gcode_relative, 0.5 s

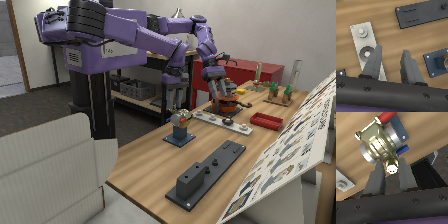R 406 24 143, 0 0 -100, -39 -92 0, 27. L 507 213 161, 53 -25 -81, -42 -91 0, 36. Base. Camera 885 -646 460, -56 73 -39, 79 62 4

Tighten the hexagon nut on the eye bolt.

T1 G91 G1 X0.3 Y-0.3 Z0.0 A-0.2 B-0.2 C59.9 S27.2
